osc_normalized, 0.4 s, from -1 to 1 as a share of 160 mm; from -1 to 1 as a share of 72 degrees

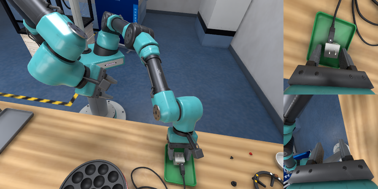R 661 -57 224, 0 71 -71, 60 -57 -56, 45. L 915 99 32, 35 -21 -91, -51 -86 0, 52. Camera 1034 -163 565, -60 39 -69, 50 86 5

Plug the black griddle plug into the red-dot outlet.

[0.000, 0.000, 0.000, 0.000, 0.000, 0.000, 0.03, -0.084, 0.051, 0.383, 0.000, 0.000, 0.000, -0.10]
